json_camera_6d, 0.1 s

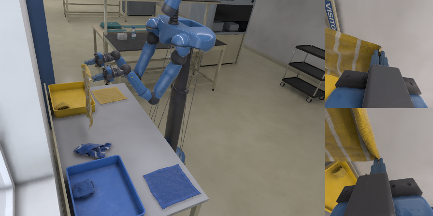R -550 -324 1724, -89 33 -31, -8 -78 -62, 2. L -449 -192 1561, -89 33 -31, -8 -79 -61, 6. Base. Camera 2045, 11 -84 -54
{"right": {"position": [-0.550, -0.324, 1.724], "rotation": [0.447, 0.524, -0.725, -0.081, -0.783, -0.617], "gripper": 0.002}, "left": {"position": [-0.449, -0.192, 1.561], "rotation": [0.441, 0.523, -0.729, -0.079, -0.787, -0.612], "gripper": 0.006}, "base": [0.000, 0.000, 0.000]}

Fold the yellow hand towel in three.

{"right": {"position": [-0.549, -0.313, 1.733], "rotation": [0.447, 0.525, -0.724, -0.111, -0.771, -0.627], "gripper": 0.000}, "left": {"position": [-0.447, -0.181, 1.569], "rotation": [0.441, 0.524, -0.729, -0.108, -0.775, -0.622], "gripper": 0.004}, "base": [0.000, 0.000, 0.000]}
